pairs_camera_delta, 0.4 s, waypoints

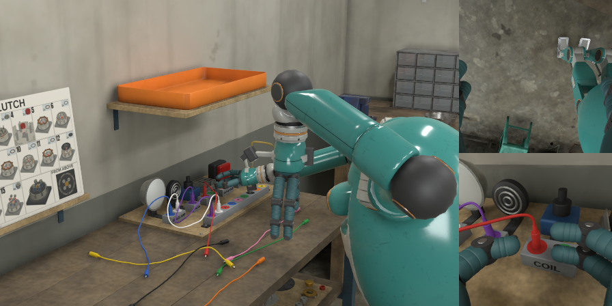R -47 99 2163, -96 17 22, 18 -24 95, 26, tips 0 -22 130, 12 21 130, -12 21 130. L 108 116 1193, 0 96 26, 25 -26 93, 126, tips 0 75 145, 12 -74 147, -12 -74 147. Base. Camera 752, 0 -96 -26

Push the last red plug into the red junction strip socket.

R: position x=+6 y=-2 z=-3 rotation rx=+0.0 ry=-0.1 rz=-0.1 grip=-1 thumb thumb_x=+0 thumb_y=+0 thumb_z=+0 index index_x=+0 index_y=+0 index_z=+0 middle middle_x=+0 middle_y=+0 middle_z=+0 | L: position x=+0 y=+1 z=+1 rotation rx=+0.0 ry=+0.0 rz=-0.1 | base forward=+0 left=+0 turn_left=+0.0
